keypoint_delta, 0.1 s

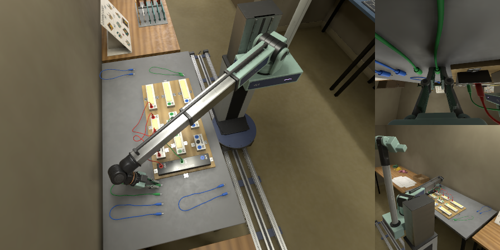R -164 1076 287, 67 74 0, 1 0 100, 12. Base. Camera 1096, 0 86 52, 100 0 0

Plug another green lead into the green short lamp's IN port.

R508476501488510512488510488 B500500500
